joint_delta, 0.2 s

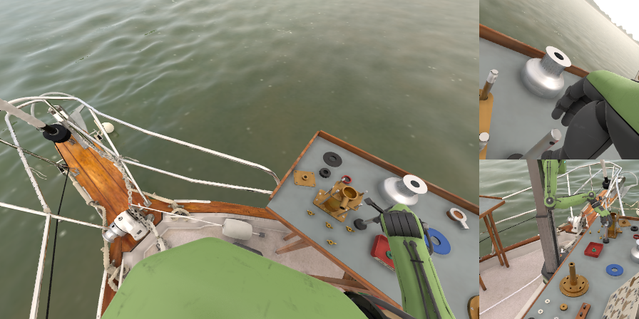R joints -9 41 110 -74 64, 444 -433 149, 11 -12 -99, 67 -72 16, 42, tips 15 18 124, 24 75 125, 6 74 125, -10 40 66. Torso joints 920. Base. Camera 116 24 772, 52 19 -83, 34 -94 0

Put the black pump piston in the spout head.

R486491469564477494t500502500i500499500m500499500r500500499 B500500500
